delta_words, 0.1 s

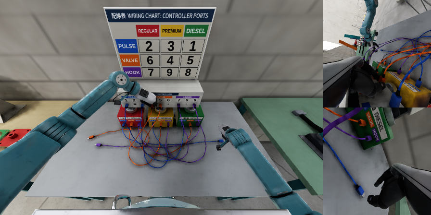R 386 599 331, 43 90 3, -7 0 100, 16, tips 15 25 124, 15 69 125, 7 43 74. L -54 419 426, 12 90 41, -96 0 28, 0, tips 20 -38 123, 16 -61 125, 6 -45 62. Base. Head 0 46. Camera 664, 0 72 70, 100 0 0

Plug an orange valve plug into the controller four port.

R away 1 tipaway 0 open 1t500500500i500500500m500500499 L left 2 down 1 away 8 tipaway 1 cw 3t497475489i504527488m500500500 B500500500
